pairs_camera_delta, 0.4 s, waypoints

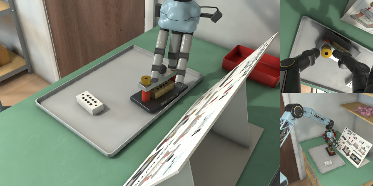R 100 -96 809, -1 78 63, -27 60 -75, 29, tips 0 -28 176, 30 124 158, 0 25 178, -30 124 157. Camera 538, 0 -78 -63

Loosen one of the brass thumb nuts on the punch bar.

position x=-1 y=+0 z=+0 rotation rx=+0.0 ry=-0.1 rz=-0.7 grip=-20 thumb thumb_x=+0 thumb_y=+4 thumb_z=+0 index index_x=+0 index_y=+1 index_z=-1 middle middle_x=+0 middle_y=-5 middle_z=+0 ring ring_x=+0 ring_y=+0 ring_z=+0
